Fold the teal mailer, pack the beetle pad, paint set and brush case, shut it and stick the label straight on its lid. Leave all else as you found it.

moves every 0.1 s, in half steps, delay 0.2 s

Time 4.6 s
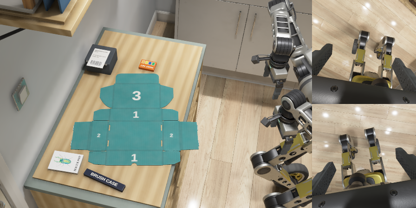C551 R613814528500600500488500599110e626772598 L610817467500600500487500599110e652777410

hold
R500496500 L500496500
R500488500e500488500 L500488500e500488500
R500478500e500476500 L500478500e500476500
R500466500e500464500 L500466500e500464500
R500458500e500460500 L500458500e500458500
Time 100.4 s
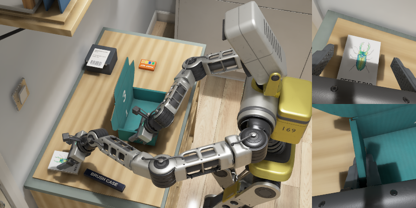C551 R473855495441580516526500597009e539814551 L411846468431571512517500599105e505792420

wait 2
R500502500
hold
R500502500501500498521
L501504498
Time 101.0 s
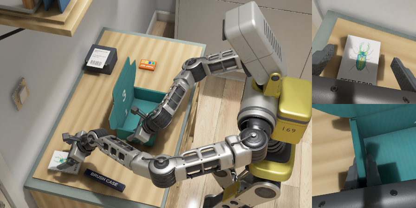C551 R473855495441579516526500596009e539814550 L411846468431571512517500599105e505792420

R498498499
R496482499498500499500
R496464499497500500510 L502500501501500498500
R496442499
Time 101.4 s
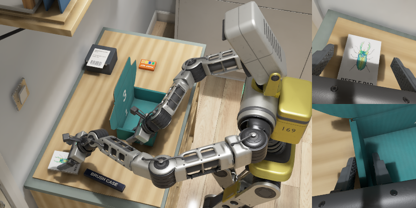C551 R472854495442580516527500596030e538813550 L411847468431571512517500599105e506792420

R501426508500500500532
R511414530
R521416561500500497500e495464561
R534442593498500496500
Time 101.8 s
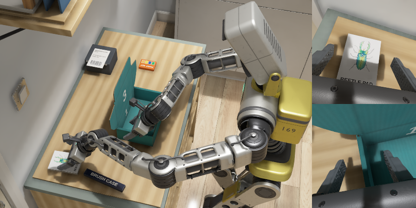C551 R473839498442580516526500596072e536807553 L411847468431572512517499599105e506792420

R539470613500500494500
R539488626499500492500
R535494628498500490500
R532502628498502487500e556502604
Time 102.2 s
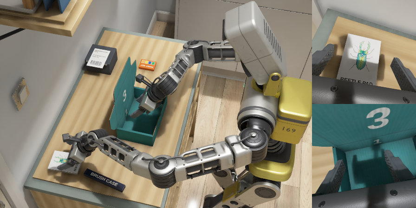C551 R482830523445583514526501597072e541806574 L411847468431572512517499599105e506792420

R529510628496502486500e564496600
R524516629497500485500
R519520628497500482500
R515526627496502480500
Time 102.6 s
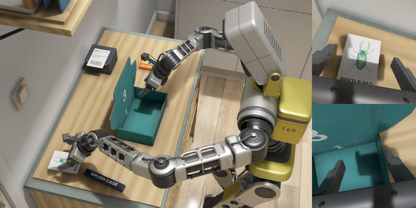C551 R488831547453587512526501597072e555806595 L411847468431572512517499599105e506792420

R511532625494502476500
R506536624494500474500
R502540623494500471500
R496546621492502464500
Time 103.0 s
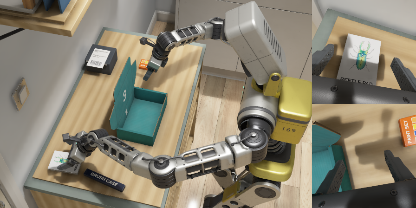C551 R491838574468594508527501596072e568805606 L411847468431572512517499599105e506792420

R491546611491502461500
R488538585492500467500
R491526556494500474500
R496512526
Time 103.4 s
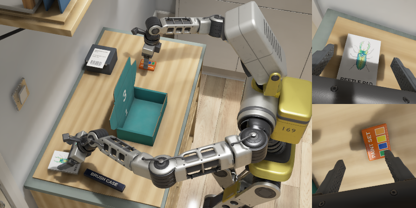C551 R490847597494600501528501596072e564803604 L411847468431572512517500599105e506792420

R498502506501500496500
hold
hold
hold
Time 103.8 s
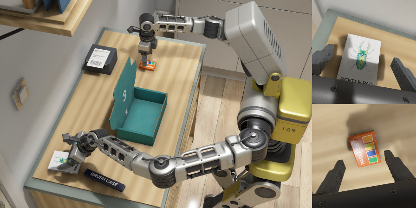C551 R489848601500600499528501596072e561802602 L411847468431572512517499599105e506792420

hold
hold
R498502499
hold
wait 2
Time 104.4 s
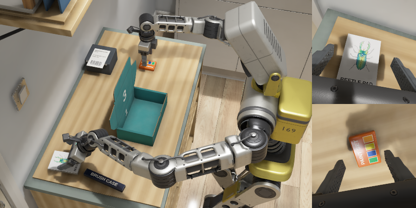C551 R489849601500600500528500596072e561802602 L411847468431572512517499599105e506792420

L500516500
L500534500
L499548502
L499550502
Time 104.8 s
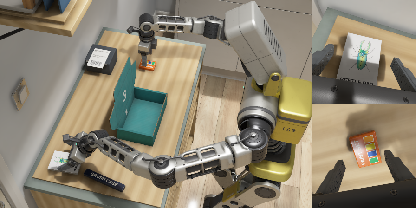C551 R489849601500600500528500596072e561802602 L411850468431572512517500599105e506794420

L500540500
L500524500
hold
L500502500
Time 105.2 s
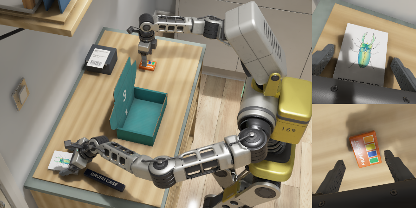C551 R489849601500600500528500596072e561802602 L411858468431572512517500599105e506798423

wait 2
L500500500500500500494
hold
L500500500500500500494
hold
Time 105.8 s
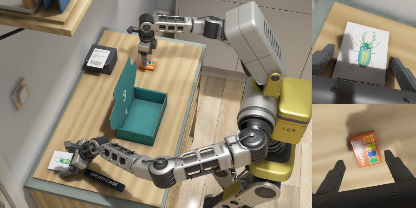C551 R489849601500600500528500596072e561802602 L411859469431572512517500599099e506799423

L500500500500500500494
hold
L500500500500500500494
hold
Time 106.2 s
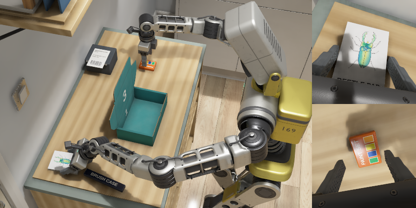C551 R489849601500600500528500596072e561802602 L411859469431572512517500599089e506799423

L500500500500500500494
hold
L500494500
L500482500
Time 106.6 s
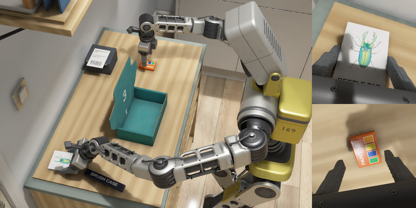C551 R489849601500600500528500596072e561802602 L411859469431572512517499599084e506799423

L498464499e495476493
L501448498
L501440498
L500442500
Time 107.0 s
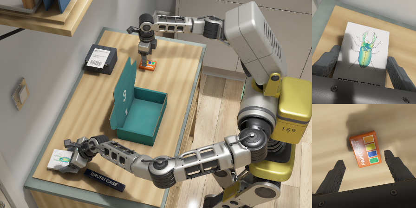C551 R489849601500600500528500596072e561802602 L411853468431572512517500599084e505794421

L500458500
L499480502
hold
hold
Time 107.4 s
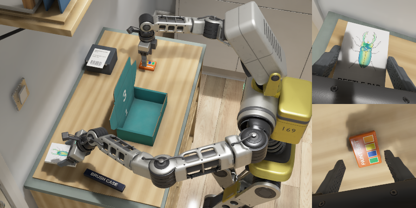C551 R489849601500600500528500596072e561802602 L411843468431572512517499599084e506791419

hold
L534500495500520500500
L570500489500542500500
R501498498 L602494483500562500500e555488384
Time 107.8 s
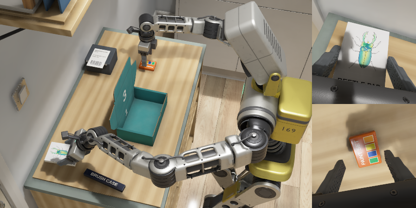C551 R489849601500600500528500596072e561802602 L411843469432572513519500598084e506791416

L621490486500574500500e567486386
L628484486500578500500e571490400
L628482489500576500500e567496420
L629472501500580500500e557498441
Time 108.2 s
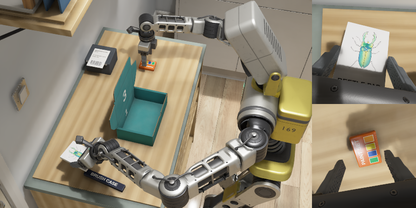C551 R489849600500600500528500596072e561802602 L437841464448572546566500575084e519788392

L637464513500586500500e545496457
L633458536500586500500
L622458563500580500500
L599470593501568498500
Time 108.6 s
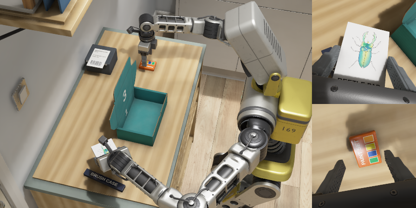C551 R489849600500600500528500596072e561802602 L462836465477572565595501532084e529787382

L573484614501552498500
L549498627500538500500e433508574
L531508630500526500500e432502584
Re500496503 L517516631500518500500
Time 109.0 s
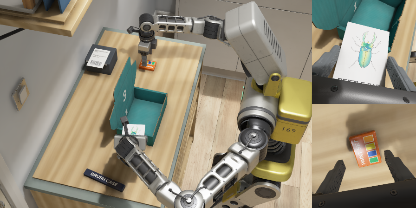C551 R489849601500600500528500596072e561802602 L481830485508572569599500488084e519789393

L508524628500512500500
L502548610502508501500
L503586579502504501500
L500598543
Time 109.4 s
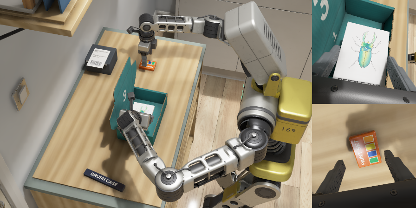C551 R489849601500600500528500596072e561801602 L485835513518572567597500475084e507791414

L498586514
L497560500
L500538497500500500500e503512503
L500522497
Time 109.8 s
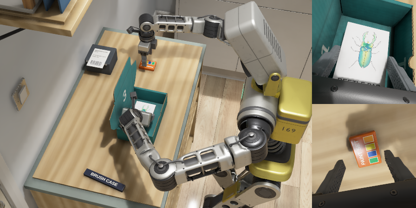C551 R489849601500600500528500596072e561801602 L485853521518572567596500474084e507801421

L500514500
L500508500
L500502500500500500515
hold
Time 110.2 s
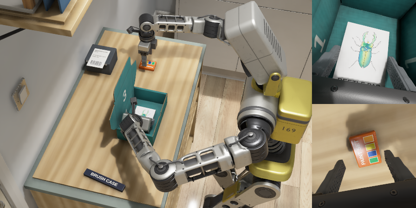C551 R489849601500600500528500596072e561801602 L485858521518572567596500473084e507802422

hold
L498500499
hold
hold
L500496500
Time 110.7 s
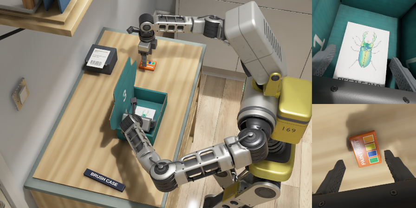C551 R489849600500600500528500596072e561801602 L485858521518572567596500473099e507802422

R500498503 L500472500
R502496504502498501500 L500440500500500500460
L501410493498498499460
L503398481497492497463e498440472
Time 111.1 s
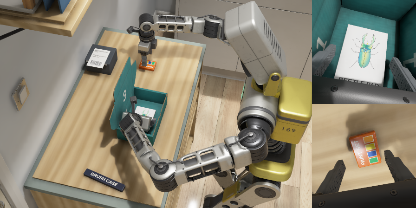C551 R489848601500600500527500596072e561801602 L485852521518572567596500473085e507799421

L502412449488480495500
L501436416479466490500
L488460395473452485500
L475478386469444484500
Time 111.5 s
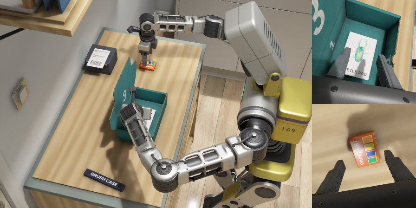C551 R489848601500600500527500596072e561801603 L485833511511577563599495488048e508786410

L455498387465440483500e524460460
L441512391463438481500e514464481
L430526397465438483500e503474500
L425536403466440484500
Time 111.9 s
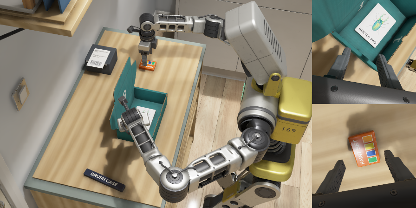C551 R490848601500600500527500596072e561801603 L476831487497590544593486533048e513778401

L425542406468444483500
L431544406469446484500
L439548405469448487500
L448548405471452488500e485506527
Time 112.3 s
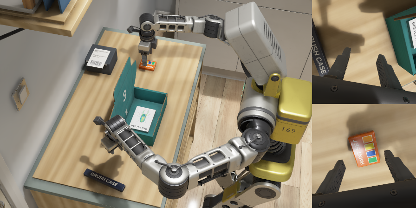C551 R489848601500600500527500596072e561801603 L460840467495598520569489572048e512777404

L462538419477462490500e489502522
L474526441484474494500
L488516468493486496500
hold
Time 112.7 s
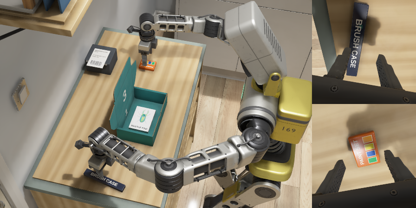C551 R489848601500600500527500596072e561801603 L450848449500600501544500590048e509778409

hold
hold
hold
hold
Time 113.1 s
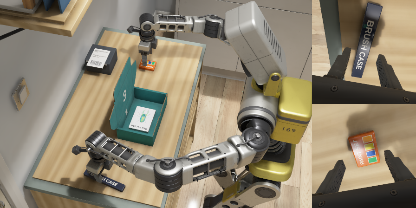C551 R490848601500600500527500596072e561801603 L450849449500600501543500590048e509779409

R500516500
R500534500500498500500
R502548501500496500500
R502552501500496500500
R500540500
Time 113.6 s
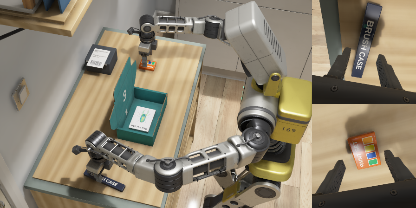C551 R489853601500600500526500597072e562803602 L450849449500600501543500590048e509779409

R500524500
hold
hold
hold
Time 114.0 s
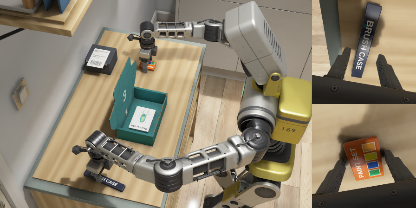C551 R490860601500600500525500597072e562806601 L450848449500600501543500590048e509779409

R500500500
R500500500500500500494
hold
R500500500500500500494
hold
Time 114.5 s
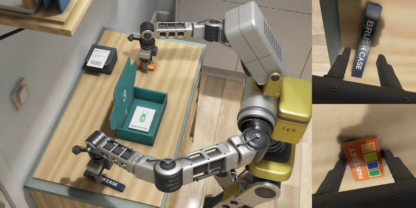C551 R490860601500600500525500597066e562806601 L450849449500600501543500590048e509779409

R500500500500500500494
hold
R500500500500500500494
hold
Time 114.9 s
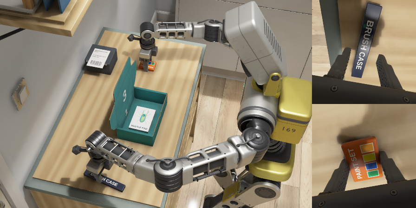C551 R490860601500600500525500597055e562806601 L450849449500600501543500590048e509779409

R500498500
R500488500
R500474500
R500456500
